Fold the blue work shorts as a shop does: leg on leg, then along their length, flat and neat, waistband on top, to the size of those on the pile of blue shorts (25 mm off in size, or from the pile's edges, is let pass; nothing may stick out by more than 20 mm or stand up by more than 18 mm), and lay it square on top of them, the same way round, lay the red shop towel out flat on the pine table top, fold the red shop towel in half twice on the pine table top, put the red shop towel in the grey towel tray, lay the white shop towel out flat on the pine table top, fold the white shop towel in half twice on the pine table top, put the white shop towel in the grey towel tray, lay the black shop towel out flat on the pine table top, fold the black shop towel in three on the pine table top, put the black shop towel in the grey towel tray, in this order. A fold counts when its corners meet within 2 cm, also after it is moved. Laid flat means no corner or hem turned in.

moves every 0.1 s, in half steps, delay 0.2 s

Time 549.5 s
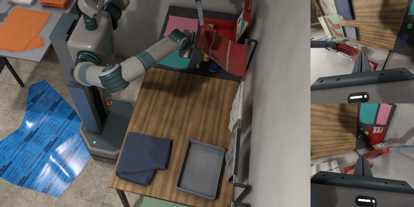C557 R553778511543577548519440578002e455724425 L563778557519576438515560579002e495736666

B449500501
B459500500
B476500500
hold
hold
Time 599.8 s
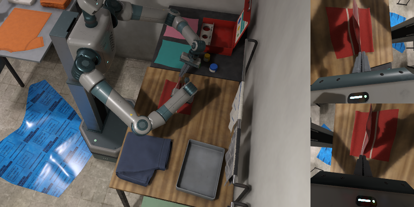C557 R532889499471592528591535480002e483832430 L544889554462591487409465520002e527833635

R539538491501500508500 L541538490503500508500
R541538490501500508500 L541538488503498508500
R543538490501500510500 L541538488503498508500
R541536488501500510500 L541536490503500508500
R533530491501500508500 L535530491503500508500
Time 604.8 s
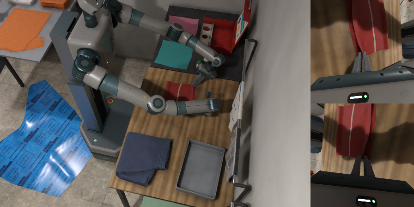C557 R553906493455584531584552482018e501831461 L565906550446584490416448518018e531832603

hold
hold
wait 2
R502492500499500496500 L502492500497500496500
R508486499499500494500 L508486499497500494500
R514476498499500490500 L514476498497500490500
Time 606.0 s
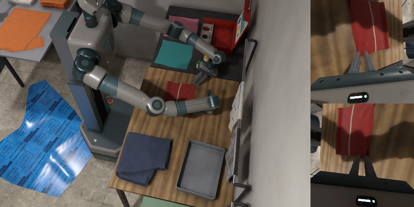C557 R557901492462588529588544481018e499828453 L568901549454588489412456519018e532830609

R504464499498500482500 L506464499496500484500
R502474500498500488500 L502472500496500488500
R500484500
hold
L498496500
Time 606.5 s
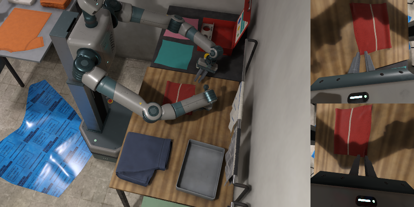C557 R559894492474593527593531480018e496826444 L570894548466593486407469520018e532827618

R498496500
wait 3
L498498500
R498498500
hold
hold
R494498503495500495508 L493492505499500496500
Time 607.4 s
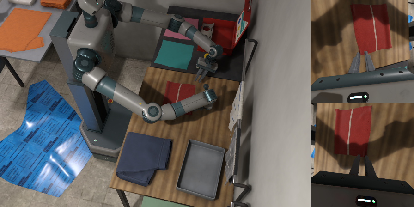C557 R559893492474593527593531480018e496826445 L570893548466593486407469520018e532827618

R491496505490498489523 L487488510499500492503
R485496508483496482500 L476480517498500488500
R477494511479494479514 L467474521496500486500
R474496514476494475500 L461472526496500484500
R470496516476494473515 L460472530496500484504
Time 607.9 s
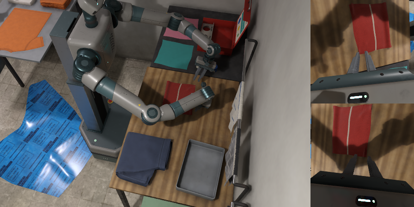C557 R557893493482596519595522480055e494826441 L568891550471595485405474520021e531827625

R468498517474494473500 L456472532496500484500
R464500517477494477516 L454470533496500484503
R460504518482494484500 L449470537496500484500
R454512519491496491515 L443470542496502484503
R448524519 L438470547496502484500
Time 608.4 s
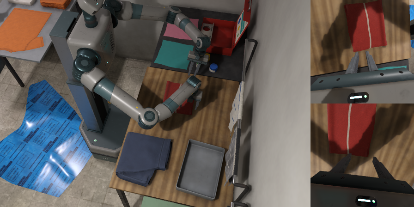C557 R551893496499600502598501482086e490826436 L559885557483597482403487521028e527827642

R444534520500498500513 L438470549496500482503
R443542522 L436472549498500484500
R444546522500498500506 L438474549498500484500
R450544519 L445480540498500488500
R463534513 L458484530497500492500
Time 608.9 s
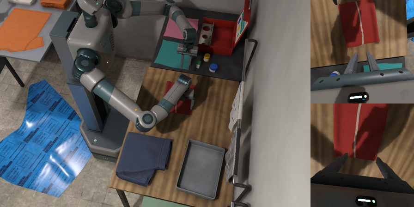C557 R540900500500600500599500483120e487832434 L547880567495598480402500521034e520826659

R477520507 L474490518
hold
hold
hold
hold
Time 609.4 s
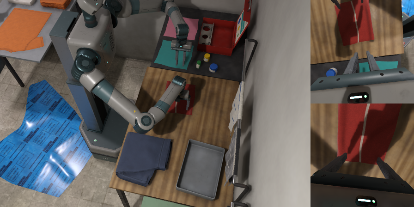C557 R536905502500600500599500484120e485835434 L542878571499598478402504521034e516825665

hold
hold
hold
L500498498
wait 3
R498502500
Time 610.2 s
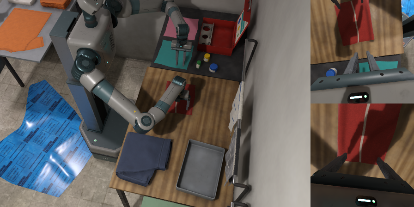C557 R536905502500600500599500484120e485835434 L542878571499598479402503521034e516825665

R498506500
R498512498
R498516498
R498518498e500502502
R498518500
R498514500
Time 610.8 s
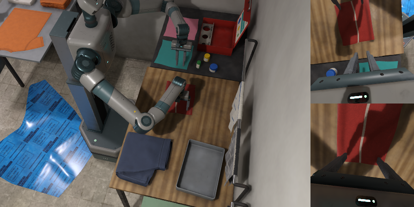C557 R536907502500600500599500484120e484836434 L542878571499598479402503521034e516825665

R498510500
hold
hold
hold
R498502500
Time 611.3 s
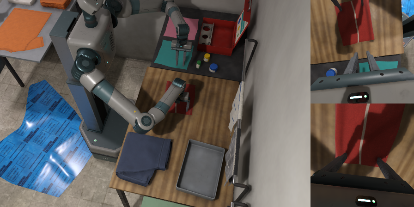C557 R536910502500600500599500484120e485836435 L542878571499598479402503521034e516825665

hold
hold
R498502498
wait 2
R495502497500504500500
R495502491500510500500
R492502485500518500500
R489502481502522500500
R487502480500526500500
R485502478500528500500
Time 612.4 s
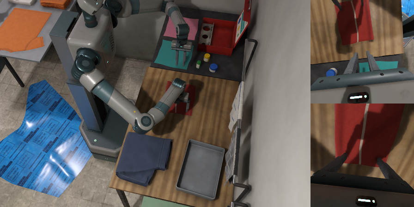C557 R535910501500600500597500476120e483837433 L542878571499598479402503521034e516825665

R483502478500528500500
R481502478500528500500
R481502480500528500500
R481502482500530500500
R480502485500530500500
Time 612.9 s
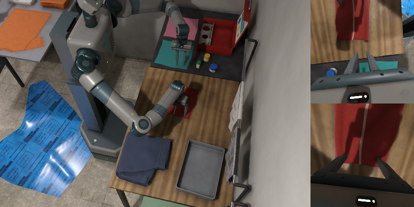C557 R533910497500600500592500460120e480838430 L542878571499598479402503521034e516825665

R476502489500528500500
R474502489500528500500
R472502490500528500500
R470502490500528500500
R468502490500528500500
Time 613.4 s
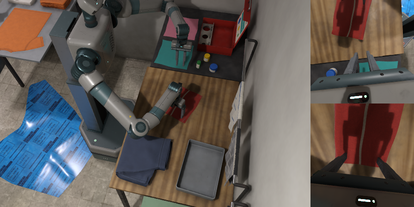C557 R529910495501600500582500442120e476840427 L542878571499598479402503521034e516825665

R466502491500528502500
R466502491500528502500
R471502492500524500500
R475502495500518500500
hold
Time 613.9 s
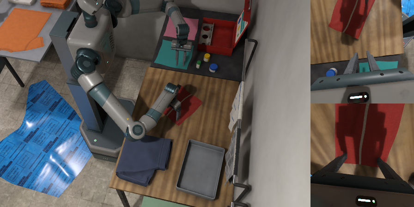C557 R523910493500600500569500427120e472843425 L542878571499598479402503521034e516825665

R490502497
hold
hold
R490502499498508500500
R484502500500512500500
R474502502500520500500
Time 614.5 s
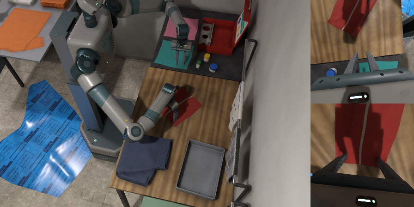C557 R521910493501600500564500424120e471843424 L542878571499598479402503521034e516825665

R468502502500524500500
R462502503500528502500
R460502504500530502500
R458502506500530500500
R458502506500530500500
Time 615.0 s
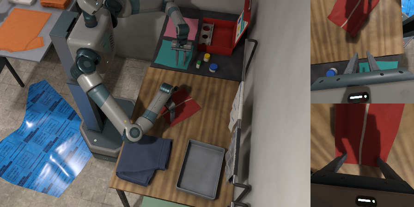C557 R516910494500600500552500415120e468846423 L542878571499598479402503521034e516825665

R457502508500530500500
R457502508500530502500
R455502508500530502500
R453502509500530500500
R449502511500530500500e482516499
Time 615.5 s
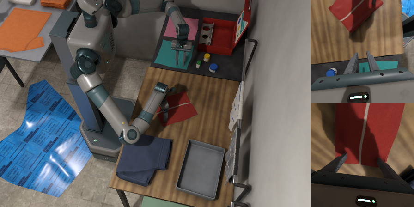C557 R508910495500600500533500406120e464850423 L542878571499598479402503521034e516825665

R445502514500528500500
R444502516500528502500
R442502518500528502500
R442502518500528502500
R442502520500528500500e486514504
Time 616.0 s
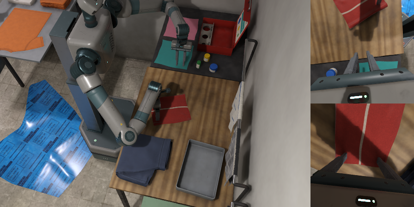C557 R498910498500600500513500401120e460853423 L542878571499598479402503521034e516825665

R442502520500528500500e494504501
R444502520500528500500e498502500
R444502518500524500500e500500498
R444502516500520502500e502496498
R442502516500516502500
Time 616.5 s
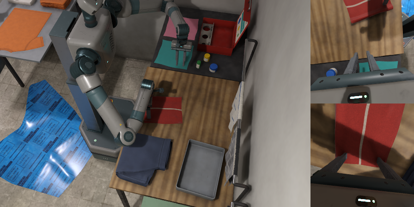C557 R488910502501600500494500400120e458855424 L542878571499598479402503521034e516825665

R442502516500514502500e494508503
R440502516500514500500e497508505
R440502516500516500500e504500501
R441502514500514500500e503502504
R443502514500512502500e505500503
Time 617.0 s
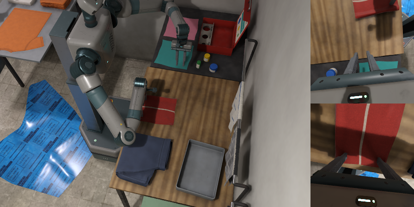C557 R477910506501600500482500402120e458856424 L542878571499598479402503521034e516825665

R451502511e506498501
R461502508e510492501
R474502504e506494499
Re504496497
hold
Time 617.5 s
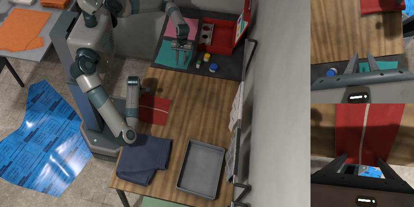C557 R467910508500600500476500403120e460856425 L542878571499598479402503521034e516825665

hold
hold
R496488501500500502500
R496474501501500506500e525472494
R500462500504496512500e541448488
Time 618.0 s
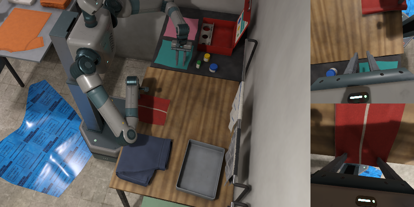C557 R466910508500600500476500403120e460855425 L542878571499598479402503521034e516825665

R504458497504494516500e542442486
R504470497e529458488
hold
hold
hold
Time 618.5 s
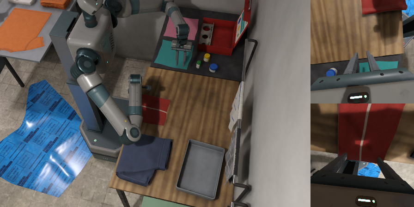C557 R467903508492600502478500402120e467847423 L542878571498598479402503521034e516825665

R498498500
R498498500
B497499500
B489495500
B478489500
L492494497502500498500 B466484500
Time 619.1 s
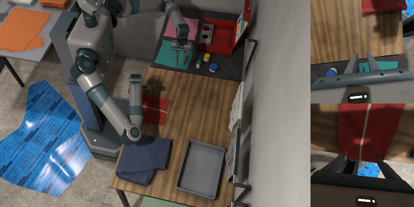C557 R465903508491600502478500402120e465847423 L540879571498598478402503521034e515825665

B455479500
B447475499
B442473500
B440472500
L500500500 B440472500
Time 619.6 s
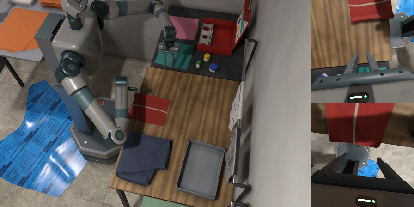C557 R436903501492600502478500402120e440847417 L511878564499598479402504521034e490825659

B443473499
B448476499
B456479500
B466484500
B477489500
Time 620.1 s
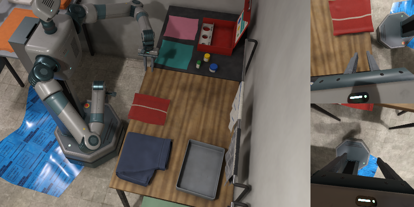C557 R409903495492600502478500402120e409847410 L484877558499598479402504521034e460825652

B489495500
hold
hold
hold
hold
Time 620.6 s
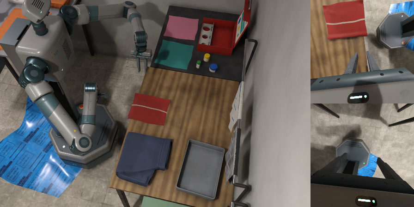C557 R403903494492600502478500402120e403847409 L479878556499598479402503521034e453825650

hold
hold
hold
hold
R514504496499492496497 L498504498499500494503
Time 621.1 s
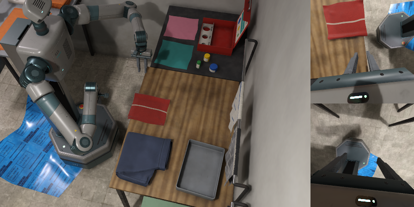C557 R403903494492600502478500402120e403847409 L478878556499598479402504521034e453825650

R529508492501484490492 L495510495498500486505
R551514487500474484500 L495520491495500478500
R565520485501468480495 L494526485494500471503
R572522482499464478500 L494532483491500467500
R572522482501460476494 L493536481491500467500
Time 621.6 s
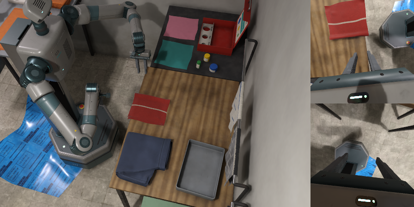C557 R410905492499600501490501400107e403845408 L478881555509597477403514521042e451828652

R570520484501460476500 L493536481491500467500
R563520485499460476496 L491536479493500467504
R555518488495462477500 L489534481494500469500
R543514490488464475496e510490503 L488532484494500471500
R535512493482466474500e522494515 L486528488494500475500
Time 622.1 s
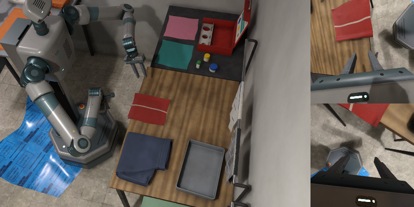C557 R424910489514599502519500402097e402841404 L477888551531591472409537520046e446836654

R529510494476468475496 L482526490495500477503
R527510494474470475500 L479526491495500477500
R525510494474470475496 L473526492495500478500
R523510495474470475500 L469528492495500478500
R523510495475468477496 L467526493495500478500
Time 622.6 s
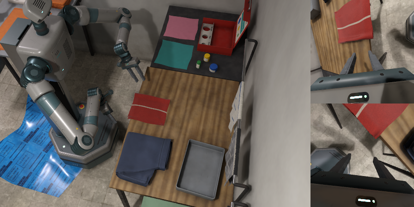C557 R431913488532595493539480410085e407841408 L473895549546583469417553518049e439844654

R523508493475468477500 L465528493495500478500
R522508495477468477496 L464528491495500477504
R520508495476470475500 L464528491495500477500
R520508495476470475496 L466526491495500477505
R518506496474470475500e517504522 L468522490495500478500
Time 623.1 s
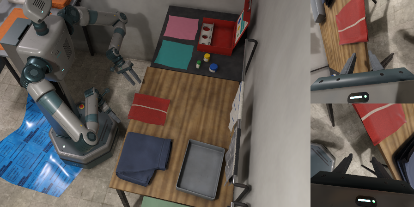C557 R436915486550586486553458426077e410843413 L467901547559573466427566516053e431854655

R518504496474468475497e519498520 L472522490495500478500
R516502496474468475500e517500518 L478520489497500478500
R516500496476470475500e499512510 L484520488497500476500
R516500496476474473500e482526504 L488516486494500473500
R516498498477476469496e468538501 L488518484494500471503
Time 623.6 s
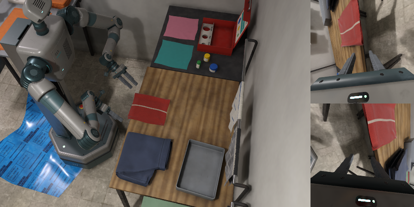C557 R440916486567573485557436449070e413844417 L462905545569562464438577514054e422863654

R514498500477476467500e462544499 L487516482494500469500
R514496502479478465500e459544498 L487518480493500467500
R515496504479478465500e459542498 L489516477493500467500
R513494506479478465496e459538496 L491516479493500467500
R513494508479476465500e459534494 L491514479493500467500
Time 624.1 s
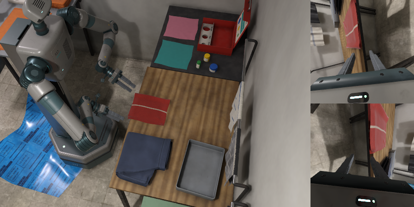C557 R444916486584553487547417469066e406853417 L460909541581544461456590509057e412871651

R511492509479476465500e458532492 L491512481493500467503
R511494509479476465500e456528490 L492508483491500467500
R511492509481478464500e456528490 L494504485491500467500
R513490508483482462500e457530496 L496502484493500467500
R516486510484488460500e458536506 L497498482493500467500
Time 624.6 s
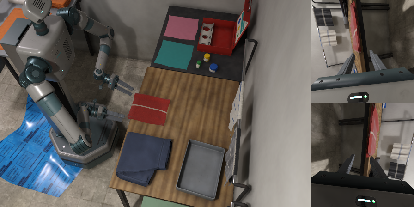C557 R447915487596529496528405490062e397859415 L458912538589521460479598504060e405877647

R518480510486494458500e458542514 L505492481493500465500
R518476512488498455500e459544522 L509490480493502465500
R520476509490498455500e461544524 L518488483493502465500
R523480505492500459500e467538523 L524490486494500469500
R530488498494500473500e482522515 L533492489495500478500
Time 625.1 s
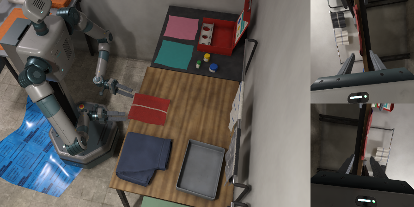C557 R451911489600499499499400500062e388868418 L460911534591496459504600499060e404881640

R533492493 L535494489
R525496494 L527494492499500496500
L514498496
R504498499
hold
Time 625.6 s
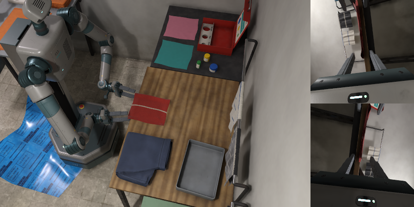C557 R456910489599487500487401503062e386870420 L466910532590487459513599497060e407882636

hold
hold
hold
R500500500 L500498502
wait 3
R498498500500500500490 L500498502500500500492
R500496500500500500481 L500496502500500500483
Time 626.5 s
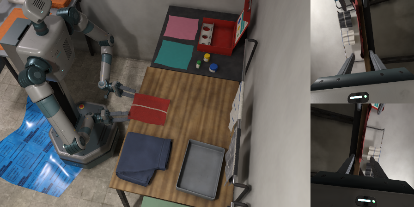C557 R457910489599487499487401503062e387870420 L466910532590487459513599497060e407882636

R500494500
R500494500500500500491 L500494500500500502491
hold
R500496500500500502492 L500496500500500502492
hold
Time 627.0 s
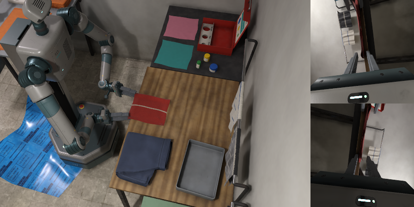C557 R457909489599487499487401503034e387870420 L466909532590487459513599497034e407882636

R500496500500500502491 L500498500500500500491
hold
R500498500500500502492 L500498500500500502492
hold
R500500500500500502495 L500498500500500502495
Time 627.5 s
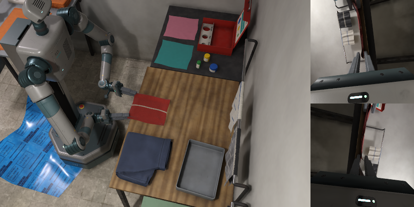C557 R457909489599488499488401503008e387869419 L467909532590488459512599498008e407882637

R500502500 L500500500500500502500
hold
L500500500
hold
hold
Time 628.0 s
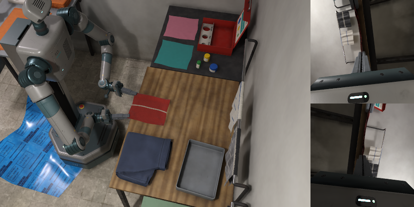C557 R458910488599489499489401503003e387869419 L467910532591490459510599498002e407882637

R500496500503500508500 L500496500501500508500
R502492500504500518500 L500494500504500516500
R504488497506500527500 L502488500506500527500e515484520
R504484499507500535500e513460462 L502484500507500535500
R504480499510500539500e516454459 L504480499508500539500
R504478499510500541500e519452461 L504478499508500541500
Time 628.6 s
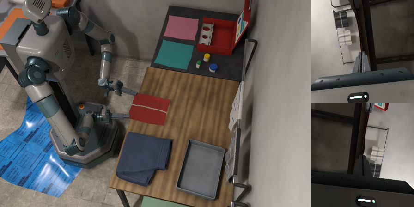C557 R458909488600500499500400500003e387866415 L467909532591500459501600500002e409880640

R504476499510500541500e519452463 L504478499510500543500
R504476499508498541500e523450464 L504476499510500543500
R504476499510498543500e526446468 L502476498510500543500
R504474499510500543500e530444470 L504474499508500543500
R504472499510500543500e533440475 L504472499508500543500
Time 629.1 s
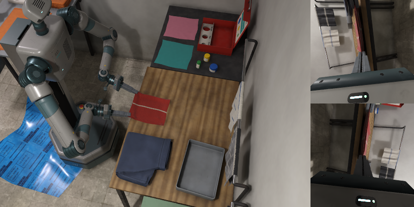C557 R459904488596529500529404494003e392856407 L469904532587529460471595506002e416875643

R504470499508500543500 L504470499508500543500
R504468499508500543500 L504470497510500543500
R504466499510500543500 L506466497510500543500
R506462499510500543500 L506464497510500543500
R506460499510500543500 L506460497508502543500
